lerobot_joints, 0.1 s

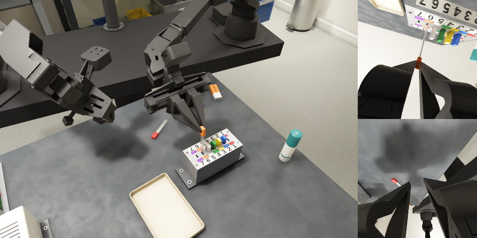R joints 33 27 81 29 72 -103, 416 -130 82, -21 41 -89, -81 -58 -8, 24. L joints 55 50 52 -80 63 97, 575 40 141, 96 16 -25, -16 99 -1, 6. Camera 878 -126 534, -63 25 -74, 37 93 -1
{"right_j1.pos": 32.9, "right_j2.pos": 26.5, "right_j3.pos": 80.7, "right_j4.pos": 28.5, "right_j5.pos": 72.0, "right_j6.pos": -102.7, "right_grip.pos": 36, "left_j1.pos": 55.3, "left_j2.pos": 50.4, "left_j3.pos": 52.0, "left_j4.pos": -80.2, "left_j5.pos": 62.7, "left_j6.pos": 97.4, "left_grip.pos": 9}

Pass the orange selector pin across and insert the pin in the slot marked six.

{"right_j1.pos": 32.9, "right_j2.pos": 26.5, "right_j3.pos": 80.6, "right_j4.pos": 28.5, "right_j5.pos": 72.0, "right_j6.pos": -102.7, "right_grip.pos": 36, "left_j1.pos": 55.0, "left_j2.pos": 50.8, "left_j3.pos": 51.2, "left_j4.pos": -79.9, "left_j5.pos": 62.7, "left_j6.pos": 96.8, "left_grip.pos": 0}
